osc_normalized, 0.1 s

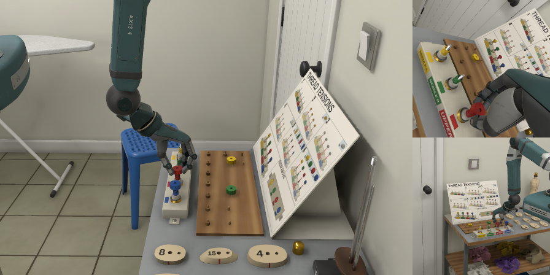R 468 12 76, 3 -13 -99, 98 19 0, 16, tips 11 32 123, 21 63 125, 4 62 124. Camera 329 -836 615, 22 86 -46, 97 -25 0

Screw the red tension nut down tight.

[0.002, -0.003, -0.002, 0.133, -0.004, -0.201, 0.99, 0.000, 0.000, 0.000, 0.000, 0.000, 0.000, 0.000, 0.000, 0.000]
